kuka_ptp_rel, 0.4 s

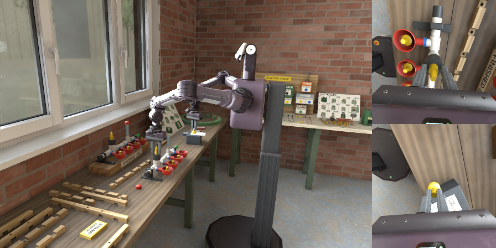R joints 109 50 -118 114 -74 6 -102, 435 -222 150, 0 0 -100, 96 -28 0, 11. L joints 109 42 -125 90 -67 14 46, 526 264 134, 0 0 -100, 100 -2 0, 33. Torso joints 733. Base. Camera -56 1563 692, 29 -92 -27, -95 -30 2

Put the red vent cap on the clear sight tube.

R: PTP_REL {A1 0.07, A2 0.19, A3 0.01, A4 0.34, A5 -0.02, A6 -0.13, A7 0.15}
R: GRIP(0.0)
L: PTP_REL {A1 1.81, A2 0.59, A3 0.78, A4 1.03, A5 -1.91, A6 0.75, A7 0.11}
L: GRIP(37.6)
